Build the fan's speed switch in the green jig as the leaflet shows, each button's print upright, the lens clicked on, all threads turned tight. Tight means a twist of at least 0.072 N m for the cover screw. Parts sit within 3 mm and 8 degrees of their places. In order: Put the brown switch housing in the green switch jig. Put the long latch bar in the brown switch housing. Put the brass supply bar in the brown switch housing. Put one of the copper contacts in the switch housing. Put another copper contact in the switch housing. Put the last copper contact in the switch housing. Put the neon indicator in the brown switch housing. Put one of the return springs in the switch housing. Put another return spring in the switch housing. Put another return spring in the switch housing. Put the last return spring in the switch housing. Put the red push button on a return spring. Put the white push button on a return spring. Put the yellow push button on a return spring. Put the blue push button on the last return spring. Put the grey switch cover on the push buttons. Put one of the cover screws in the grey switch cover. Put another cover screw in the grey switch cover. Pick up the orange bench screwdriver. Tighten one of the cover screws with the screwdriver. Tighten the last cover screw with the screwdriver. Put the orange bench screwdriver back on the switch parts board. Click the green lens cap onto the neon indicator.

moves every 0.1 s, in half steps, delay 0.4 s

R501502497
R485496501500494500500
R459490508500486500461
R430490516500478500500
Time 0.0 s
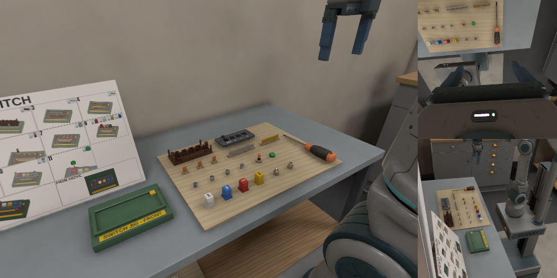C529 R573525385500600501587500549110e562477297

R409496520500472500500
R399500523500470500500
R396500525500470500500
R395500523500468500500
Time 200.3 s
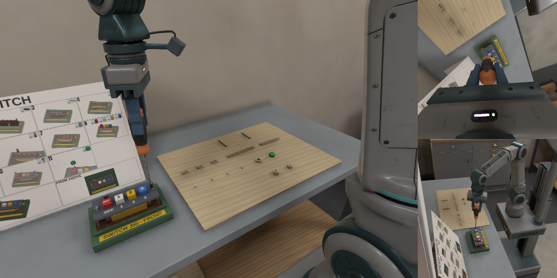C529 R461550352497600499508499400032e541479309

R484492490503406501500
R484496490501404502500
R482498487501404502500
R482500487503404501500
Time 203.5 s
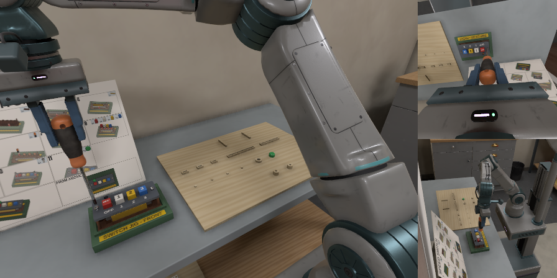C529 R434547336498600501412499453031e523500349

R504514495
R504516495
R501516497500508500500
R501512497500544500500
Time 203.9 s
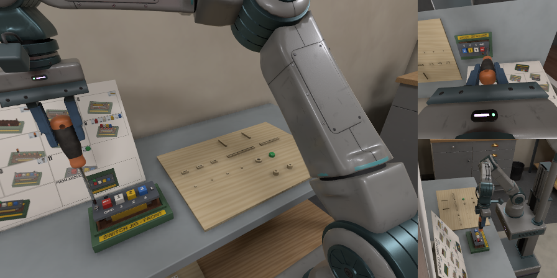C529 R434547336498600502413499452031e522500349

R499510498497584499500
R498512496499602498500
R496512497499606498500e490486472
R497512499499608498500e488490477
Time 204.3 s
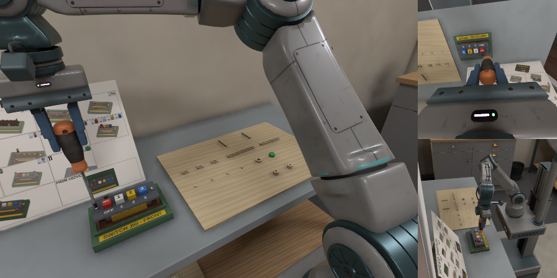C529 R435549336497600502411498453031e523500349

R498512501497608499500e488490477
R497512499499608498500e488492477
R497512499499608498500e486494478
R498512501497606499500e490496480
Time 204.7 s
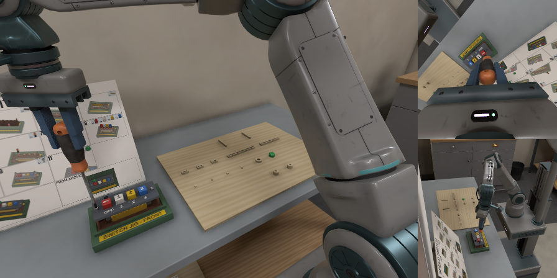C529 R434549335498600503402498520031e523495342

R501512502497606499500e491496482
R500512500497608499500e492496484
R500512500499608498500e491498487
R501512502499608498500
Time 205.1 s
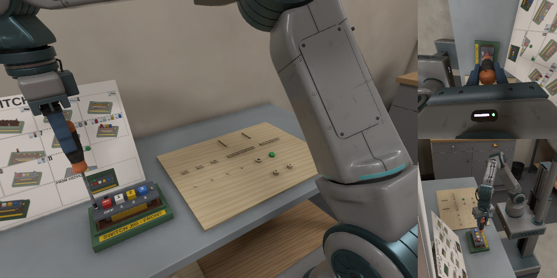C529 R433549336501600502446499584031e522492335

R503512501497608499500
R503512501497606499500
R503512501499606498500
R504512498499608498500
